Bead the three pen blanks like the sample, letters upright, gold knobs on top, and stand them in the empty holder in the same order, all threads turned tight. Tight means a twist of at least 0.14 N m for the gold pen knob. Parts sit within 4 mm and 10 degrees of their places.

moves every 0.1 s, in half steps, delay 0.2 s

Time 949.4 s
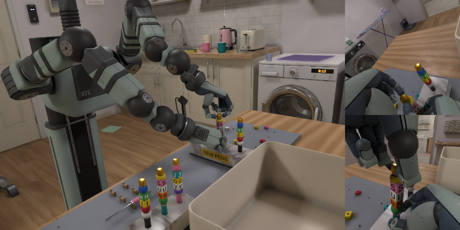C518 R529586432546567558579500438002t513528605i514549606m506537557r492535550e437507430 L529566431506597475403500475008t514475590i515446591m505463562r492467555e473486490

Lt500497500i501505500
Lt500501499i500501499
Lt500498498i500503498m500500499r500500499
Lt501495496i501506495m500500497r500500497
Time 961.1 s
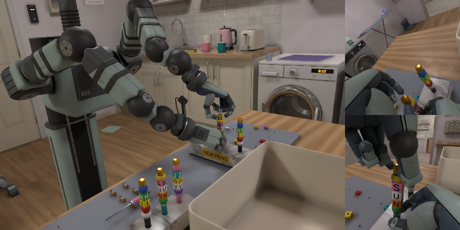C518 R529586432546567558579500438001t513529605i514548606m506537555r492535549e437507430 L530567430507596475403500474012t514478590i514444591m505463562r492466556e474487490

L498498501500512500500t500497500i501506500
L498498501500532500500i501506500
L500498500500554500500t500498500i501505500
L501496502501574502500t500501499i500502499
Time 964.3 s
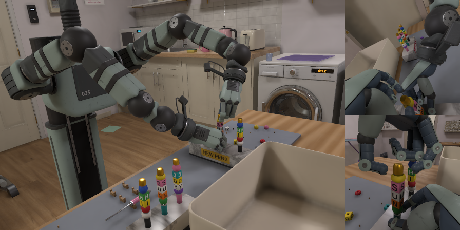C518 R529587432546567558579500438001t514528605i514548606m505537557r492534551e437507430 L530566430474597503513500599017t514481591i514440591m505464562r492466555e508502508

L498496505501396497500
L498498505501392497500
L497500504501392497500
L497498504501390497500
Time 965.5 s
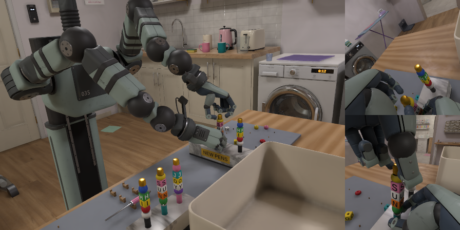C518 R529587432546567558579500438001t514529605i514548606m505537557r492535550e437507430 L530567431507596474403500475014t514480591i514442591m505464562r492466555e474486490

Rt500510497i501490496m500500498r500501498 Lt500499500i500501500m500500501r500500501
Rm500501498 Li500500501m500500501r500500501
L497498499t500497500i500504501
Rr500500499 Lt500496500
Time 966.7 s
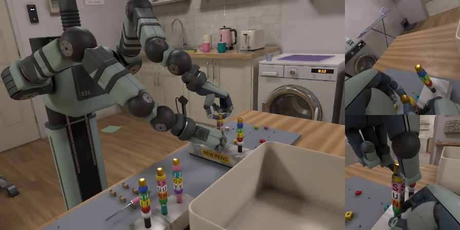C518 R529586432546567558579500438001t514529604i513548605m505538553r492536547e437507430 L530567430507596475403500474005t515475591i515452593m505464563r492466556e473487489

Lt501491496i502507496m500500497
Lt501491497i501508496m500500497r500500498
Li501509496r500500498
L498496501500512500500m500500497r500500498
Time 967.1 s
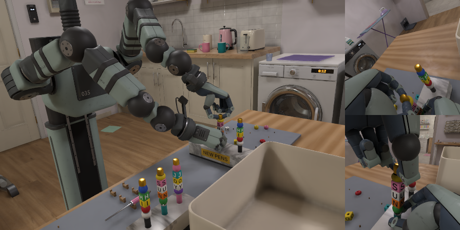C518 R529586432546567558579500438001t514529604i513548605m505538553r492536547e437507430 L530567430507597475403500474002t515473589i517453591m505464559r492466553e473487489

L498496501500532500500r500500498
L498498501500556500500
L500496500500574500500m500500498r500500498
L499498498500586500500
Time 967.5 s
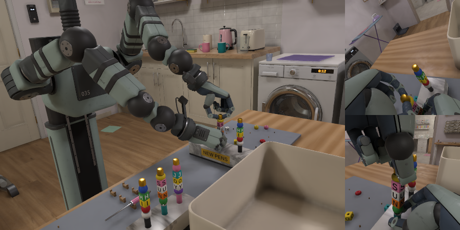C518 R529586432546567558579500438001t514529604i513548605m505538553r492536547e437507430 L530567430503597474401500490002t515473590i517453592m505463556r492466551e475485492

L499498498498588501500m500500498r500499498
L497498499499590503500
L496498497501590502500
L496498497500590500500t502491496m500499499r500499499
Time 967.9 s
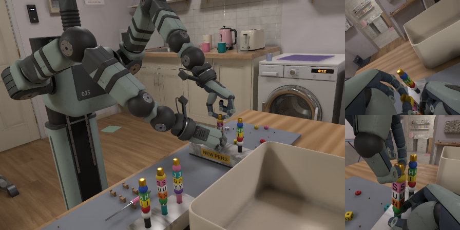C518 R529586432546567558579500438001t514529604i513547605m505538553r492536547e437507430 L530567430487597477413500549002t515473590i517453592m505463554r492466549e485480504

Rt498508497i501492497m500500499 L496498497498588501500
Rt498507498i501493498 L496498495498590501500
Rt498508497i502492497 L494498496498590501500
Ri501493498 L494498496500582500500
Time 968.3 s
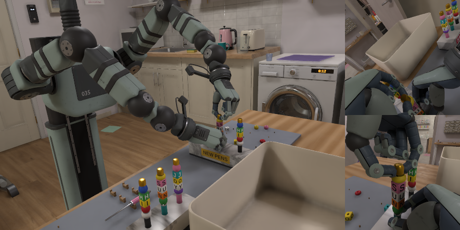C518 R529586432546567558578500438001t514529605i513547605m505538553r492536547e437507430 L530567430476597490461500592002t515473590i517453592m505463553r492465547e498486512

Rt498504499i501496499m500499501r500500501 L495498498500566500500
Rt497505498i500495498m500499502r500499502 L494500501500544500500t500495498i499505497
Rt498506498i501494498 L495500503500520500500t499500500i500501500
Rt498508498i501493498r500500501 Li500499500
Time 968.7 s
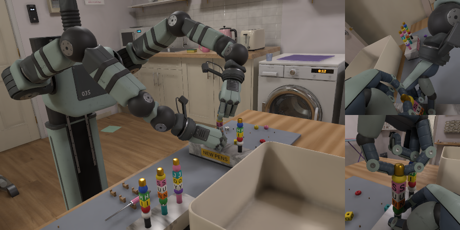C518 R529586432546567558579500438001t514529604i514547606m505538553r492536547e437507430 L530567430475597504515500599003t516473590i517453592m505462553r492464547e507500509

Rt498509497i501492497r500500499 Lt500501500
Rt499510497i502491497m500500499r500501499 L496500500i500499500
Ri502490497 Lt500502500i500499500
Rr500501499 Lt500505500i501495499
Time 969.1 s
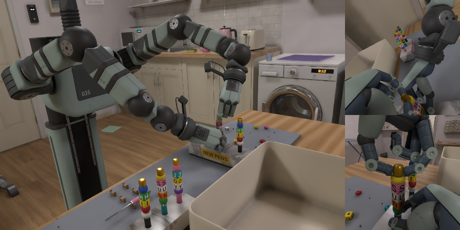C518 R529586432546567558579500438000t513529604i513547605m505537554r492536548e437507430 L529567430475597505520500598005t515474590i517451592m505462553r492464547e508503508

Lt498510500i499488499m500501504r500501504
Lt499508501i498489499m500501506r500502505
Lt499503500i497493500m500501506r500502505
Lt500499500m500500505r500501504
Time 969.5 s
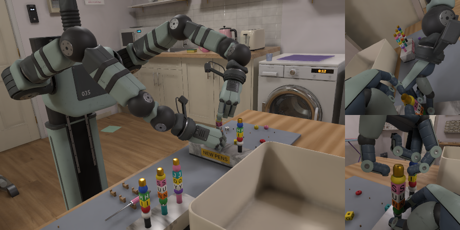C518 R529586432546567558579500438000t513529604i515546606m505537553r492537547e437507430 L529567430475597505519500598015t515481590i517444592m505463555r492465549e508503508

Li499500500m500500504r500500503
hold
L496496500i499501500
L496494500500488500500r500500501
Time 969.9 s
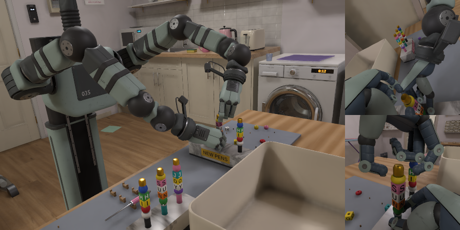C518 R529586432546567558579500438000t513529604i515546606m505537553r492537547e437507430 L529567430475597505519500598018t514482591i515440591m505464561r492467554e508503508

L496494500500466500500t500499500
L496494502500438500500
L497494504500412500500
L498496505501396497500
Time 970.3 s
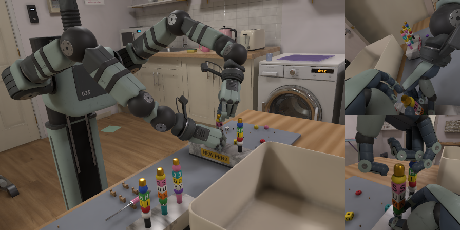C518 R529586432546567558579500438000t513529604i515546606m505537553r492537547e437507430 L529566430474597501502500600017t514481591i514441592m505464562r492466555e506499509

Rt500510497m500501499 L498498505501390497500
L497498504501392497500
L499498503501392497500
L496500502501390497500
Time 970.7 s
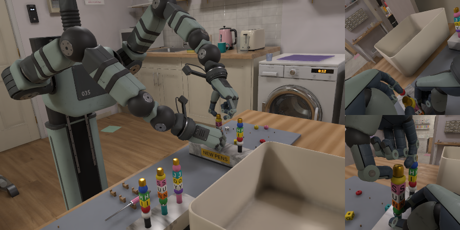C518 R529586432546567558579500438000t513530604i515546606m505538553r492537547e437507430 L530566430480596483433500574016t514481591i514441592m505464562r492466555e494483511

L494500501501390497500
L493502499501402497500t500497500i500503500
Rt501509497i500491496 L493504499500422500500t500498499i501503499
L496506500500450500500t500499500i500501500
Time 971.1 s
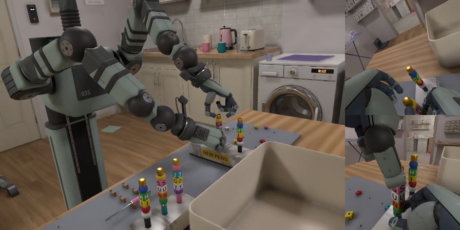C518 R529586432546567559579500438000t513530604i515546606m505538552r492537547e437507430 L530566431499597474400500505016t514481591i514441592m505464562r492466555e479481499

L496502500500478500500i500501500
Lt500496499i501504499m500500499r500500499
Lt500499500i500500501m500500501r500499500
Lt500496499i500503499m500500499r500500499
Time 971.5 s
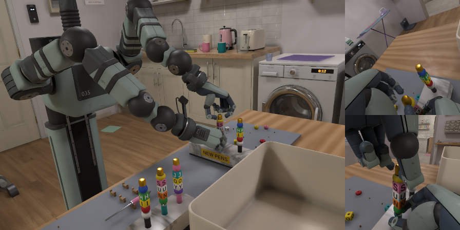C518 R529586432546567559579500438000t514530604i514547605m505538552r492537547e438507430 L530567431507596475403500474013t514479590i514443591m505464562r492466555e473486490

Lt500501501i500498501m500500501r500500501e509508496
L496500497i500499500
L496498497t500499501i500503501
Lt500496500i500505500e507508497
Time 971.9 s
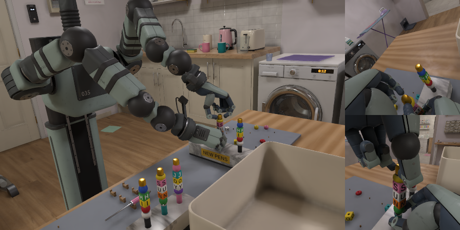C518 R529586432546567558579500438000t514530604i513547605m505538552r492537547e437507430 L530567431507597475403500474010t514477590i515445591m505464562r492466555e473486490

Lt500495500
Li501505500
Lt500502500i501505500
Li501505500
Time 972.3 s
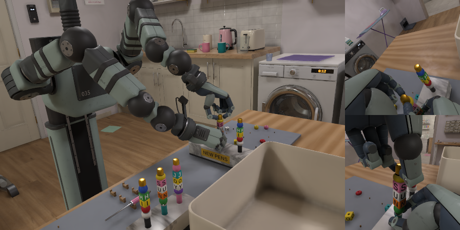C518 R529586432546567558579500438000t514530604i513547605m505538552r492537547e437507430 L530567430506597475403500475006t514474591i515448592m505464563r492466556e475487490

Li500503500
Lt500497498i500503498m500500499r500500499
Lt501492497i501505496m500500497r500500497
Lt501489495i502508494
Lt501491496i502507495m500500497
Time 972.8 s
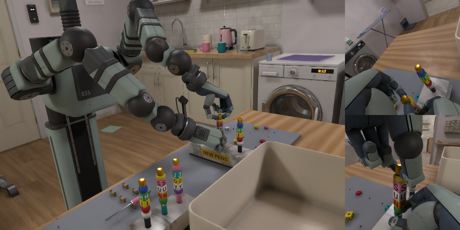C518 R529586432546567558579500438000t514530604i514547605m505538552r492537547e437507430 L530567430507597475403500475005t514476591i515453592m505464563r492466556e474487490

Lt501490496i501509495m500500497r500500498
L497498499500512500500r500500498
L497496499500532500500m500500497r500500498
L498496501500554500500i502508496r500500498
